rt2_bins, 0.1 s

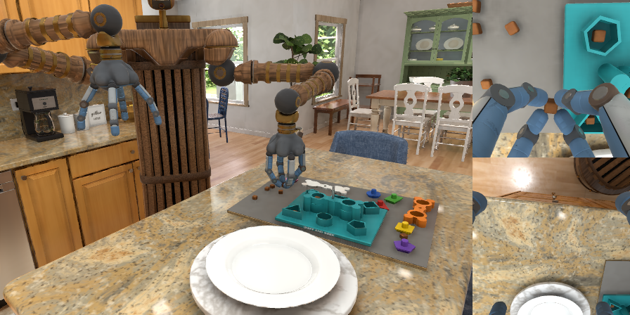R 570 -146 352, 0 0 -100, 0 100 0, 195, tips 0 -110 179, 109 0 179, 0 109 179, -109 0 179. L 578 374 106, -1 -1 -100, 2 100 -1, 19, tips 0 19 178, 20 0 178, 1 -19 178, -19 0 177. Base. Camera 1590 6 543, -93 18 -31, 20 98 -3

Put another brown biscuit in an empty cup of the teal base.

0 128 128 128 128 128 128 0 128 128 128 128 128 128 128 128 128 128 128 128 146 135 129 128 128 130 249 128 128 128 128 128 128 128 128 128 128 128 128 128 128 128
